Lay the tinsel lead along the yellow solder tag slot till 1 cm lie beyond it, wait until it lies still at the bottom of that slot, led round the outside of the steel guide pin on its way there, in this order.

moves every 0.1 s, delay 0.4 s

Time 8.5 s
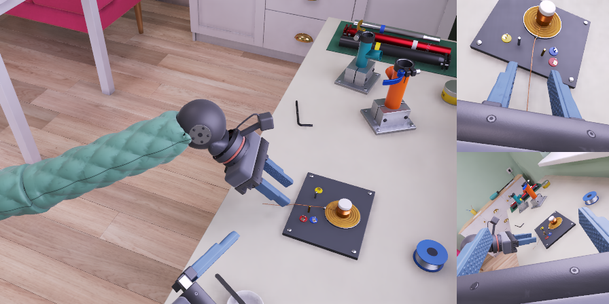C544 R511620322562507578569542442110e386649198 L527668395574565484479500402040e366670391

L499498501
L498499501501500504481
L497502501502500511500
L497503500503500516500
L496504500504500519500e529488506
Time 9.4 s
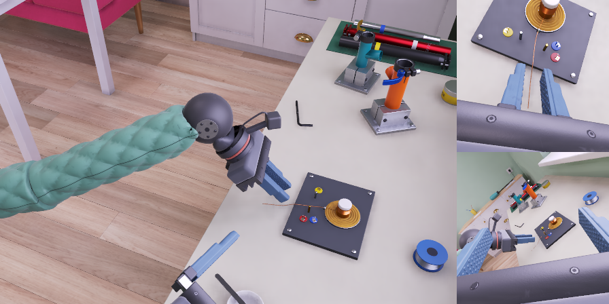C544 R511620322562507578569542442110e386649198 L526669395565575486479500402021e371668391

L494502501504500520500e532483505
L494502501504500519500
L494501501504500519500
L494501501504500519500
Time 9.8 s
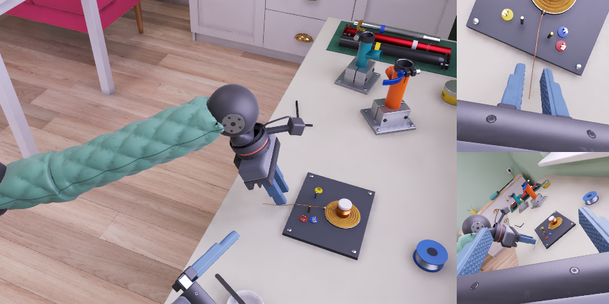C544 R511620322562507578569542442110e386649198 L524671395542590491479500402021e382663394

L495501500504500516500
L497502500502500509500
L498503500
L498504501500500500500
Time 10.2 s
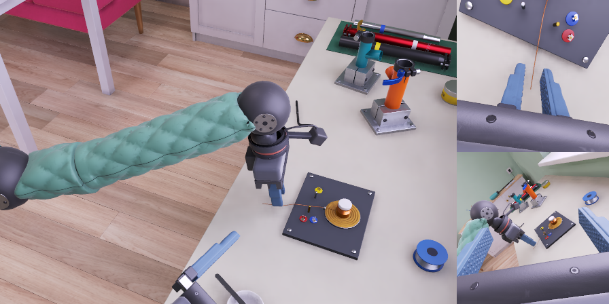C544 R511620322562507578569542442110e386649198 L522673396511599497479500402021e396655396

L499504501
L499505501
L499505500
L499505500
